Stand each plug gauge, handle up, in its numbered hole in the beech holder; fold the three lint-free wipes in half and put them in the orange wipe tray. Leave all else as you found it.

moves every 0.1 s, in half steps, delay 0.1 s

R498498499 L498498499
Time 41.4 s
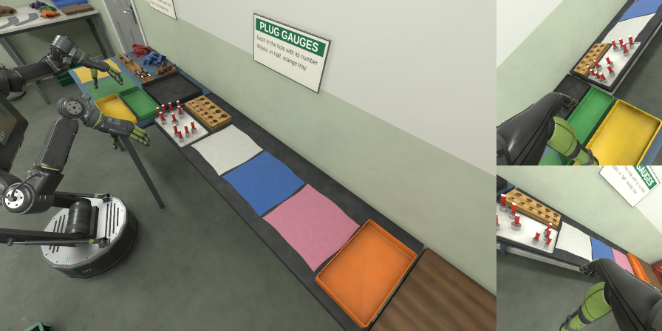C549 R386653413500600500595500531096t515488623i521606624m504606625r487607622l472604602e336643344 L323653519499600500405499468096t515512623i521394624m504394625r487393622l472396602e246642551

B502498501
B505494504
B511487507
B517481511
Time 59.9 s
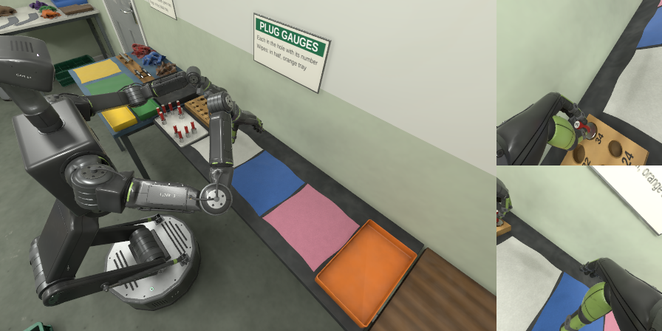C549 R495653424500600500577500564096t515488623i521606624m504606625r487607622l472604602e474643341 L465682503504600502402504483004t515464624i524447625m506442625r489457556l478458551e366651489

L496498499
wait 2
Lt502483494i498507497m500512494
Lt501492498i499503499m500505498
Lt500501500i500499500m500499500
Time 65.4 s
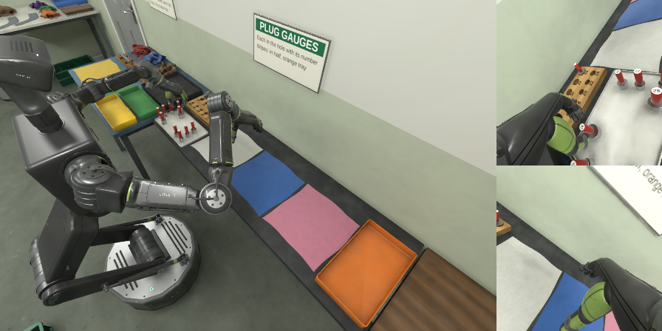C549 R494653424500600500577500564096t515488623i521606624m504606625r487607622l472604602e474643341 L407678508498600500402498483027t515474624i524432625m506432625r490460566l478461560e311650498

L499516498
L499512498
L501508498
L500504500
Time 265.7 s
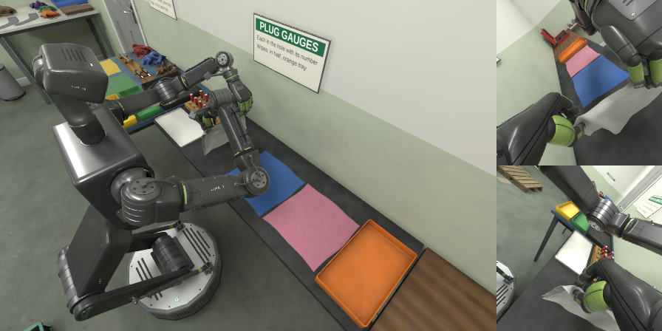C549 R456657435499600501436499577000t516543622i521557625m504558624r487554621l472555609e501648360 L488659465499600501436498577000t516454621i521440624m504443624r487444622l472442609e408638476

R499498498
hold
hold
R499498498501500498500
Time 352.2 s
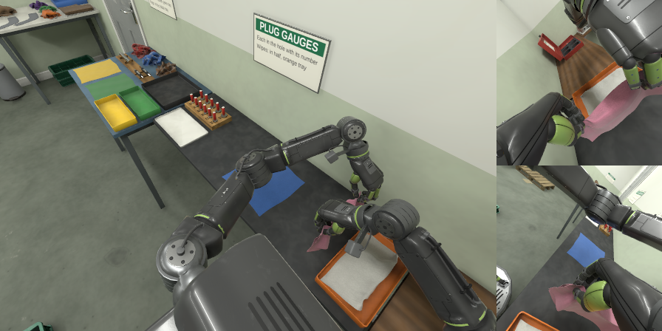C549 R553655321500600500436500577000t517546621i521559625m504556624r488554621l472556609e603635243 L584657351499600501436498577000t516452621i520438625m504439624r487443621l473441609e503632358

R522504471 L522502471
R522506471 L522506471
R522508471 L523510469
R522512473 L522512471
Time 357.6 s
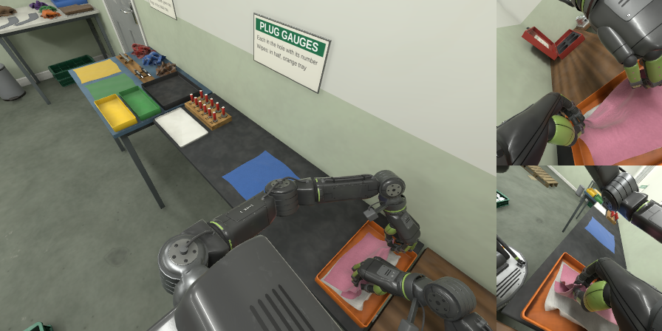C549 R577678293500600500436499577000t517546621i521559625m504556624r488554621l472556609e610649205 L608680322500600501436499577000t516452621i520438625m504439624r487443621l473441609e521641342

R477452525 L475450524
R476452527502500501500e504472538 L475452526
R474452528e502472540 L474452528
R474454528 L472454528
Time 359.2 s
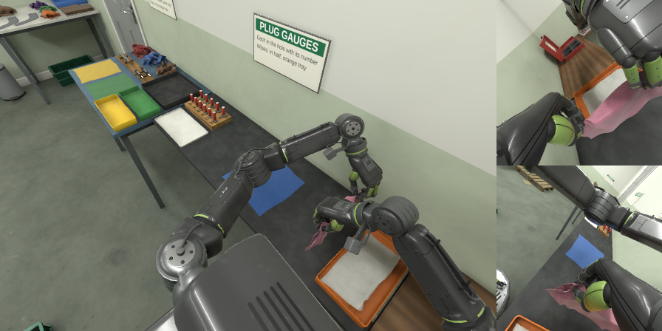C549 R550653325499600501436499577000t517546621i521559625m504556624r488554621l472556609e601634246 L582655354500600501436499577000t516452621i520438625m504439624r487443621l473441609e501631359

R462500542 L462502542
R463504540e471490538 L463504540
R466508537 L466506537e479496511
R469508533 L469508533e477498509
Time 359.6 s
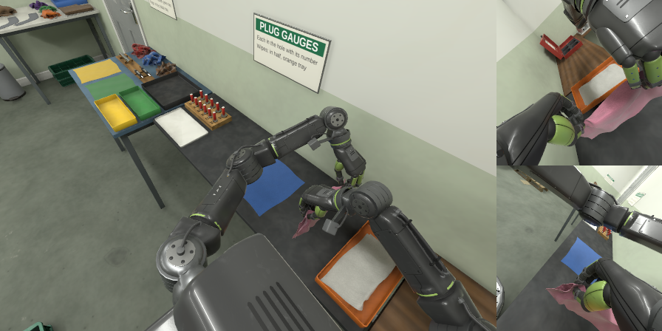C549 R542654335499600500436499577000t517546621i521559625m504556624r488554621l472556609e595632256 L573656364500600500436499577000t516452621i520438625m504439624r487443621l473441609e494632362

R474508528e477490525 L474508530e484500506
R477508525e482478520 L477510525
R480508520e486482515 L480508520
R484506514e486488515 L483506516
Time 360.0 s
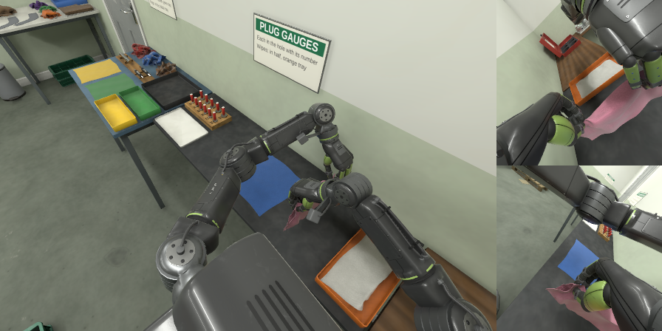C549 R536657342499600501436499577000t517546621i521559625m504556624r488554621l472556609e590629262 L567659371500600500436499577000t516452621i520438625m504439624r487443621l473441609e490632364

R489504510e492488508 L489504510
R495500505e494486507 L493500502
R498498499 L496498499
R499498498
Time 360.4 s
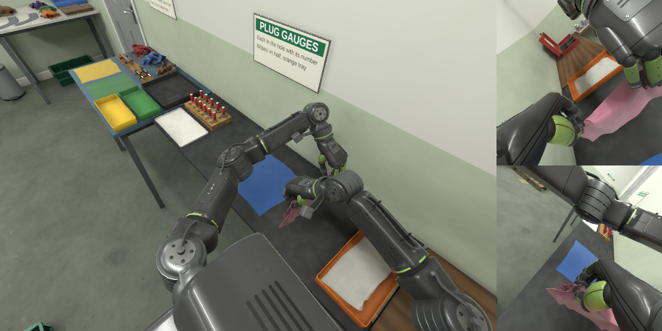C549 R533658345499600501436499577000t517546621i521559625m504556624r488554621l472556609e588626264 L565660374499600500436499577000t516452621i520438625m504439624r487443621l473441609e488633365

hold
hold
hold
hold
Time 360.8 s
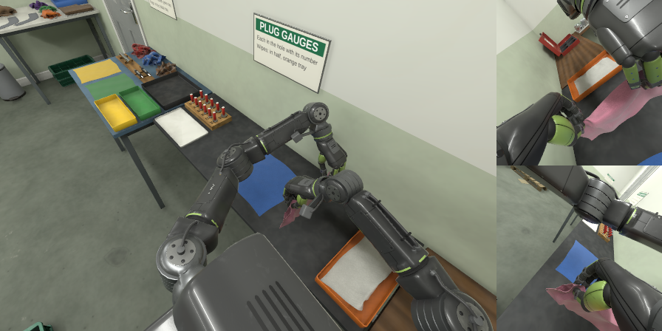C549 R533658345499600501436499577000t517546621i521559625m504556624r488554621l472556609e588625264 L565660375499600500436499577000t516452621i520438625m504439624r487443621l473441609e488633365

R502498494 L502496494
hold
R502496494 L502496494
L501498496
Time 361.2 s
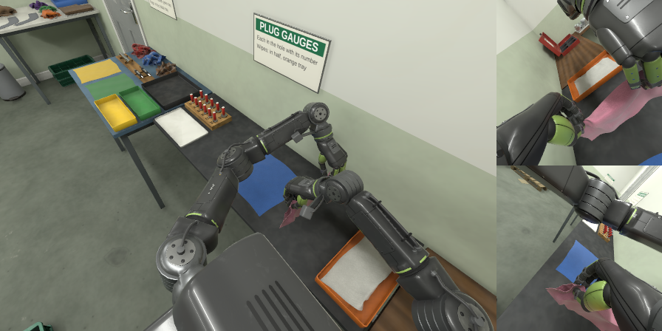C549 R533658345499600501436499577000t517546621i521559625m504556624r488554621l472556609e588626263 L565660374499600500436499577000t516452621i520438625m504439624r487443621l473441609e488633365

hold
R499498498
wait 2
R501500498 L499500496
R501504498e502494501 L501504496
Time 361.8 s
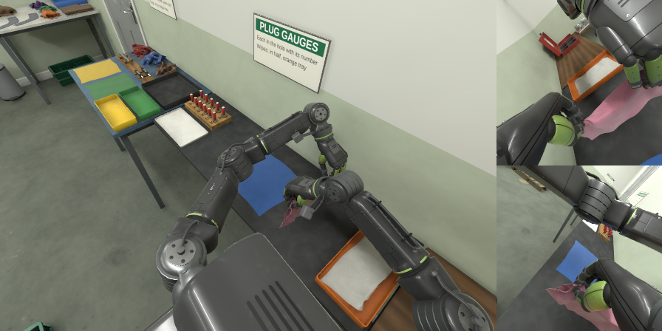C549 R533658345499600501436499577000t517546621i521559625m504556624r488554621l472556609e588626263 L565660374499600500436499577000t516452621i520438625m504439624r487443621l473441609e488633365

R501512496e503492497 L501510496
R503518497e503494497 L501516496
R505522497e502496499 L503522497
R505526497e503492497 L503526497
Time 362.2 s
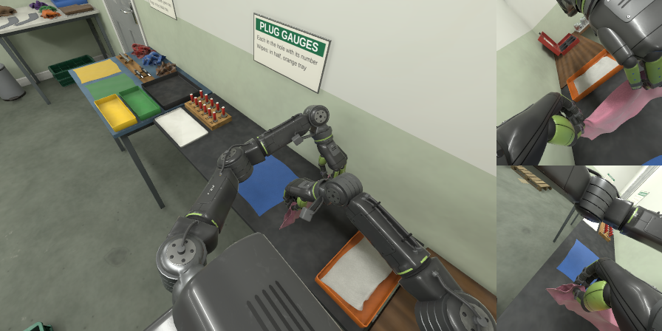C549 R533661345499600501436499577000t517546621i521559625m504556624r488554621l472556609e589624263 L565663374499600500436499577000t516452621i520438625m504439624r487443621l473441609e488634364

R505530495 L504530493
R508532492 L507532489
R512532487 L512530487
R513532483 L513532483
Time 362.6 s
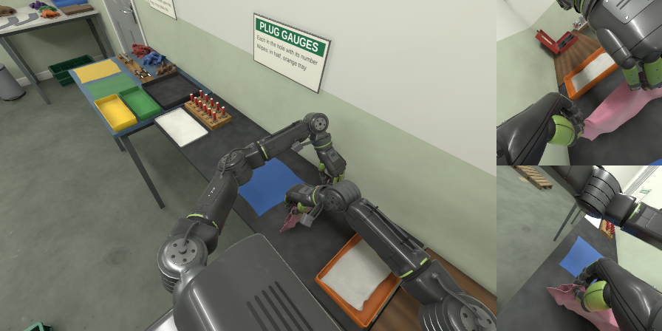C549 R535668345499600501436499577000t517546621i521559625m504556624r488554621l472556609e590625261 L566670373499600500436499577000t516452621i520438625m504439624r487443621l473441609e488638364

R516528479 L516528479
R517524475 L517524475
R519522474 L519520474
R520520472 L519518474
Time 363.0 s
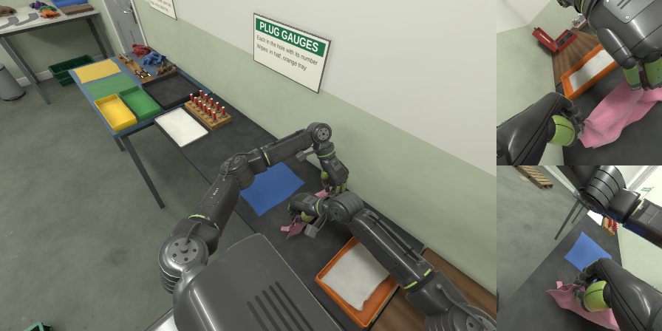C549 R539675341499600501436499577000t517546621i521559625m504556624r488554621l472556609e594629257 L570677369499600500436499577000t516452621i520438625m504439624r487443621l473441609e490641363

R522516473 L520516472
R522514471 L520514470
R520512470 L522512471
R523510469 L523512469e519500492
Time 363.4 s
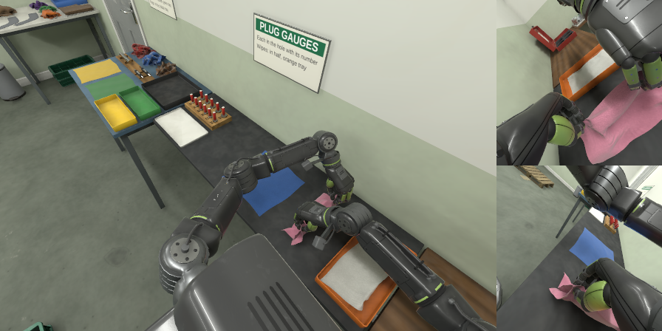C549 R543679335499600501436499577000t517546621i521559625m504556624r488554621l472556609e598632252 L574681364499600500436499577000t516452621i520438625m504439624r487443621l473441609e492644361

R525508469 L523508469
R525506469 L525504469
R523506469 L523506467
R523502469 L523502469
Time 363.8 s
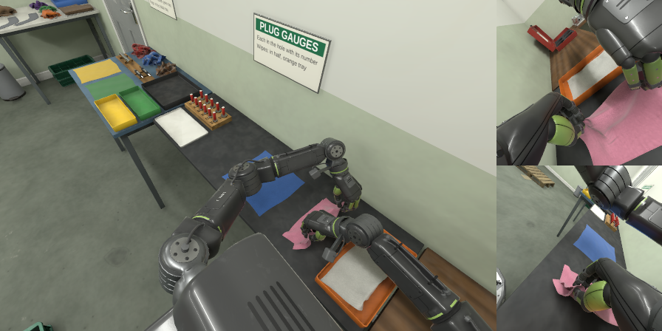C549 R549681329499600501436499577000t517546621i521559625m504556624r488554621l472556609e602634245 L580683357499600501436499577000t516452621i520438625m504439624r487443621l473441609e496644359

R520500470 L520500470
R519500474 L519500474
R516500477 L516500477
R513500483 L513500483
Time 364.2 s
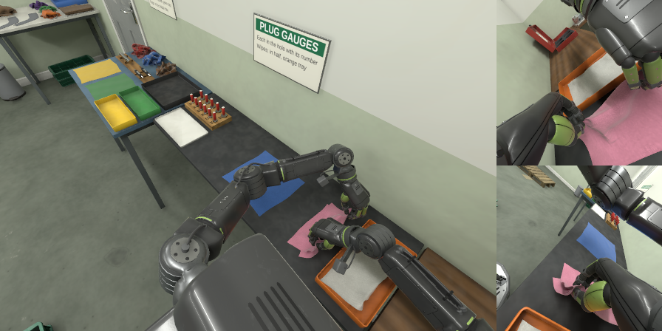C549 R554682323499600501436499577000t517546621i521559625m504556624r488554621l472556609e606635238 L585684351499600501436499577000t516452621i520438625m504439624r487443621l473441609e500645357

R509500488500502500500 L507498487
R504498491 L504498491
hold
hold
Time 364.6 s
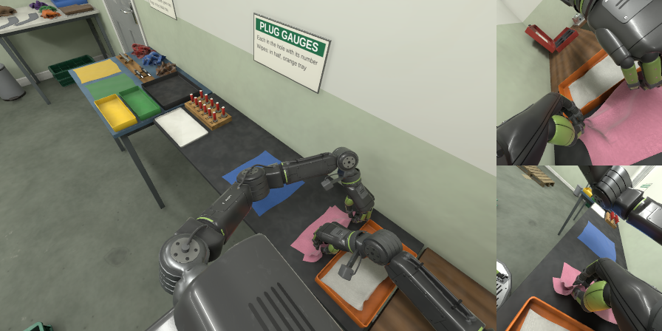C549 R556682320499600501437499577000t517546621i521559625m504556624r488554621l472556609e607635235 L587685348499600501436499577000t516452621i520438625m504439624r487443621l473441609e502646356

hold
hold
hold
R498498499 L498498499
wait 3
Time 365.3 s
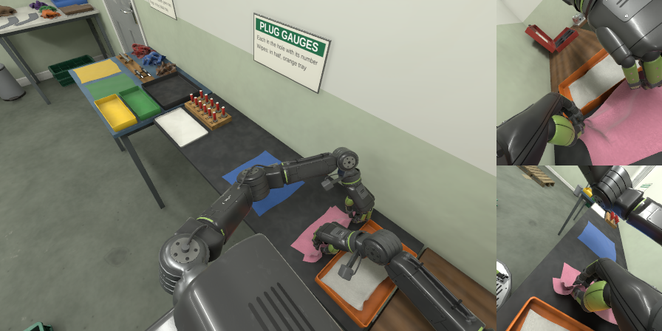C549 R556682320499600501437499577000t517546621i521559625m504556624r488554621l472556609e607635235 L587685349500600501436499577000t516452621i520438625m504439624r487443621l473441609e502646356

R498502499 L496500499
R498504501 L496502501
R495508503 L495506503
R495512503 L495510503
R495514503 L495514505502502501500
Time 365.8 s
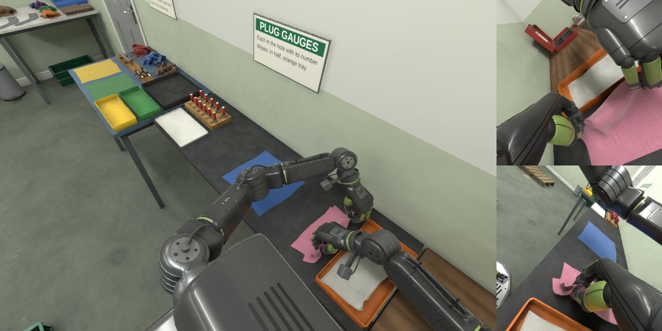C549 R555684321499600501437499577000t517546621i521559625m504556624r488554621l472556609e607636236 L586686349500600501436499577000t516452621i520438625m504439624r487443621l473441609e501646356

R495514503 L495514505
R496514501 L496514501
R498512501 L498512499
R498508499 L498508499
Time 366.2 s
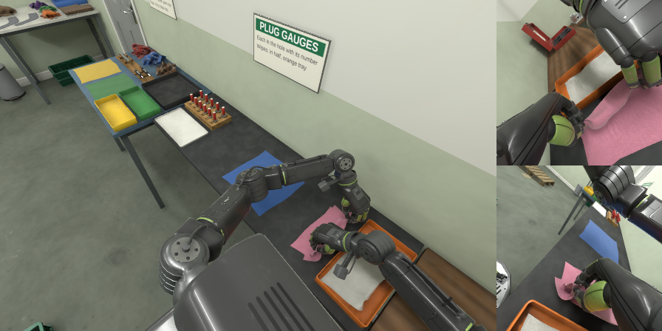C549 R554687322499600501437499577000t517546621i521559625m504556624r488554621l472556609e606638237 L585689350499600501437499578000t516452621i520438625m504439624r487443621l473441609e500648356

R499506498 L499506498
hold
hold
hold
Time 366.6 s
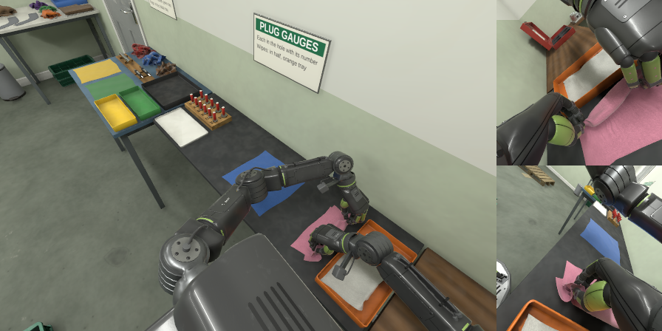C549 R554689322499600501437499577000t517546621i521559625m504556624r488554621l472556609e606639237 L585691350499600501437499578000t516452621i520438625m504439624r487443621l473441609e500649356

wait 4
Rt500501499i499494498m500501500r500503500l500503500 Lt500501500i500506499m500501500r500498500l500498500
Rt499490502i499501499m500506501r500508500l500507500 Lt499511503i501501500m500498501r500494500l500494500
Rt498483503i500506500m500509501r500511500l501508500 Lt499518504i501497501m500496501r500492500l500492500
Rt499483503i500507500m500508501r500509500l501508500 Lt499517503i501494500m500496500l500493500
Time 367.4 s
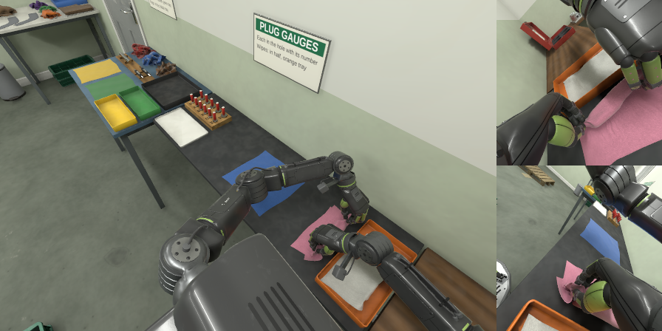C549 R554689322499600501437499577002t516542622i521558624m504559624r488558621l472560609e606639237 L585691350499600501437499578003t516458622i521440625m504439625r487439621l473437609e500648356

Ri500506501l500506500 Li500496500m500497500
Rt500496501l500504500
Rt500499500
hold
hold
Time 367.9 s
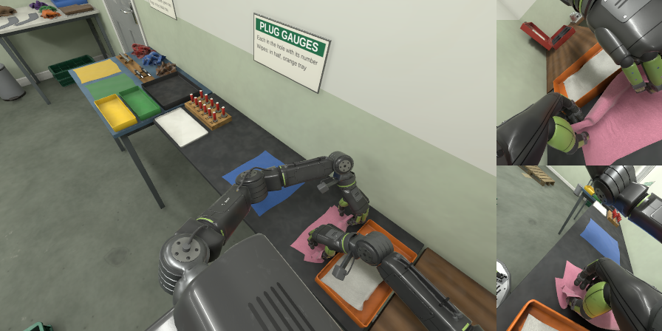C549 R554689322499600501437499577022t515528624i521565626m504566625r488565621l473568609e606639237 L585691350499600501437499578022t515472624i521435625m504435625r487435622l472432609e500648356

Ri500499500
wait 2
R499496498 L501494498
R501492496 L501492498
R501488496 L501488496
R502486494 L502484494
R502482494 L502480492
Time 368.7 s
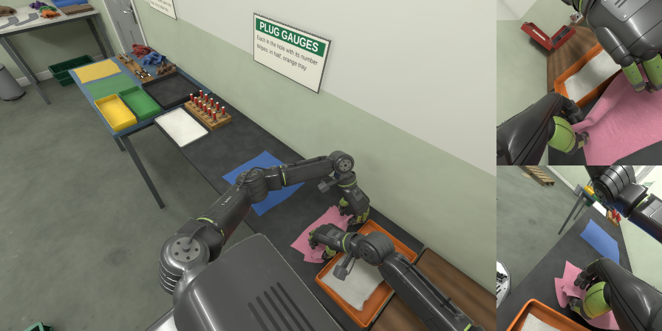C549 R555688322499600501437499577022t515528624i521565625m504566625r488565621l473568609e606638236 L586690350499600501437498578022t515472624i521435625m504435625r487435622l472432609e501648356

R504480493 L502480492
R504478491 L504478491
R504476491t500494500i500507500m500506500r500507500l500506500 L504476491t500506500i500494500m500494500r500494500l500494500
R501474490t500486500i500514500m500514500r500512500l500514500 L504474493498498499500t500514500i500486500m500486500r500489500l500487500
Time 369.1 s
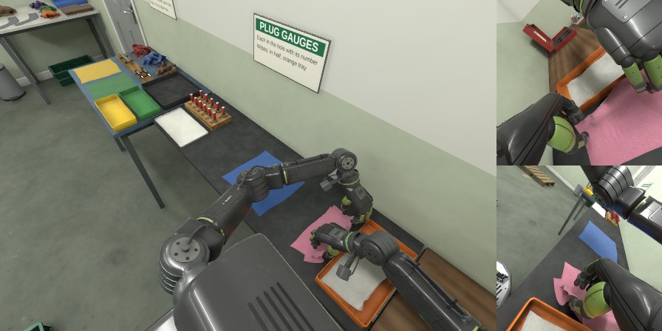C549 R555684320499600501437499577022t515528624i521565625m504566625r488565621l473568609e607636235 L587686349499600501437499578022t515472624i521435625m504435625r487435622l472432609e502646356

R499474489r500512500 L502474492r500488500
R497476489500498500500r500508500 L502476494r500491500l500492500
R494478490r500504500 L501478496m500497500
R494480492 L499480498499500498500
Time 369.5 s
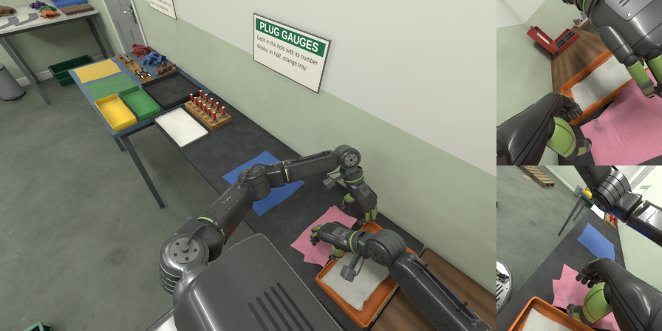C549 R555679318499600501436499577048t515515624i521578626m504579625r488578621l472581609e608634234 L588681348500600500436499577048t515485624i521422625m504422625r487422622l472419609e502644356

R494484492 L499482498
R495488495 L499488498
R497492497e503492497 L499492498
R497496497e500494500 Le501492502
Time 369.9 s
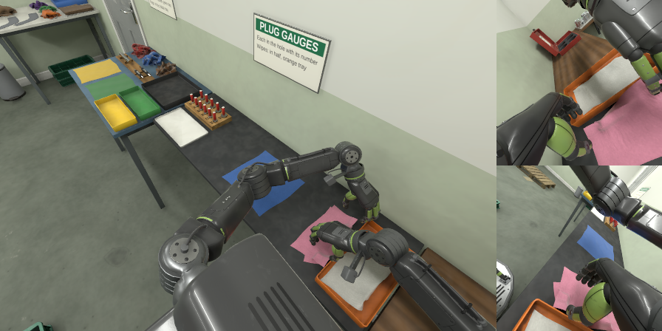C549 R554676317499600501436499577050t515514624i521579626m504580625r488580621l472581609e608632233 L588678348501600500436501577050t515486624i521421625m504421625r487421622l472418609e502643356

hold
hold
hold
hold
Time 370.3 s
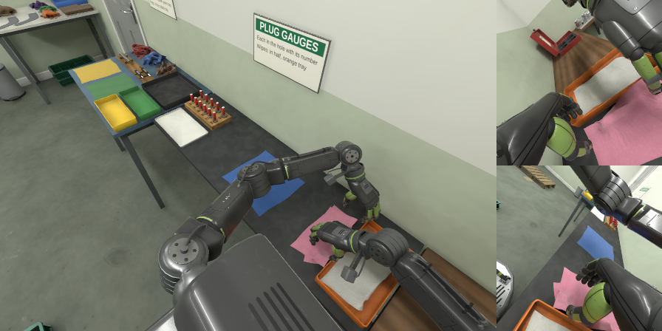C549 R554675317499600501436499577050t515514624i521579626m504580625r488580621l472581609e608631233 L588677348501600500436501577050t515486624i521421625m504421625r487421622l472418609e502642357

hold
B500502500
B500509500
B500518500
R495498503500500500500 L495498503498500499500 B500528499
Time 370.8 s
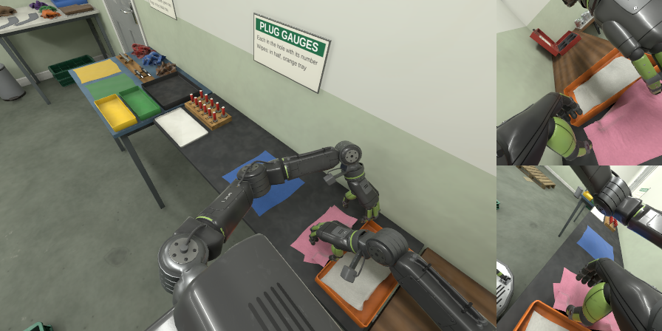C549 R554675318499600501436498577050t515514624i521579626m504580625r488580621l472581609e607631235 L587677348500600500436500577050t515486624i521421625m504421625r487421622l472418609e501642358

B501537499
B501545500
B500551500
B500555499
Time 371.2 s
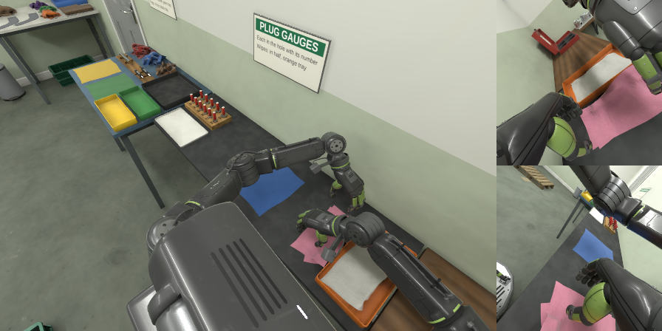C549 R544675330499600502436498577050t515514624i521579626m504580625r488580621l472581609e597631247 L577677361500600499436501577050t515486624i521421625m504421625r487421622l472418609e492642370

B501559499
B501561500
B500562500
B500561499
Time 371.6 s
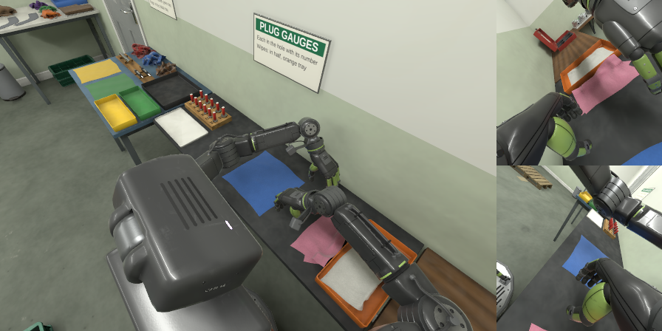C549 R527675350499600501436498577050t515514624i521579626m504580625r488580621l472581609e581631266 L561677380500600499437501577050t515486624i521421625m504421625r487421622l472418609e476642390

B501559499
B501555499
B500550499
B500543500
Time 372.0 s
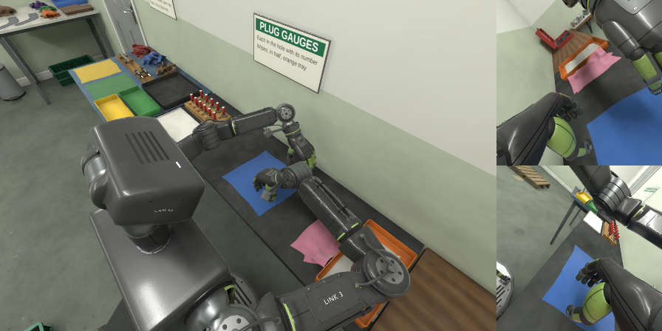C549 R511675371499600501437498577050t515514624i521579626m504580625r488580621l472581609e564631286 L544677401501600499437501577050t515486624i521421625m504421625r487421622l472418609e459642410

B501535500
B501527500
B500518500
B500508500
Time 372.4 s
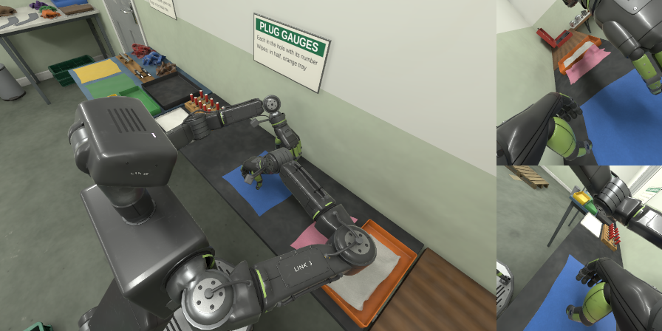C549 R500675383499600501437499577050t515514624i521579626m504580625r488580621l472581609e554631299 L534678414501600499437501577050t515486624i521421625m504421625r487421622l472418609e449642423

hold
hold
hold
hold
